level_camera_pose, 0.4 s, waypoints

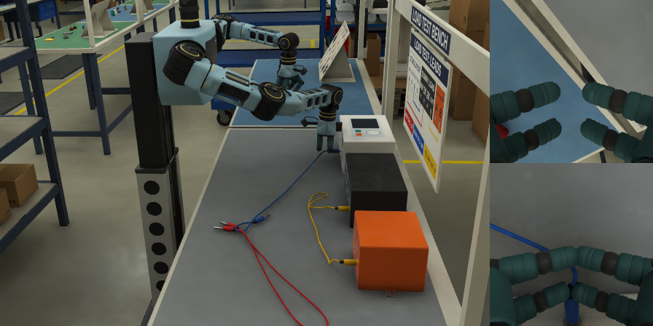R 254 747 1785, -8 100 1, 14 0 99, 0, tips 19 -2 107, 19 9 107, -19 8 108, -19 -9 109. L 158 635 2155, 0 100 0, -71 0 -70, 16, tips 19 16 109, 19 -16 109, -19 -16 109, -19 16 109. Base. Camera 776, -2 40 92, 100 4 0
R564687696492600501514500599000t500500500i500500500m500500500r500500500 L540659789500600500429500430016t500500500i500500500m500500500r500500500 B500500500

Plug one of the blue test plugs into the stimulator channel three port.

R567687696492600501514500599000t500503498i500493496m500492494r500509493 Lt500499499i500501500
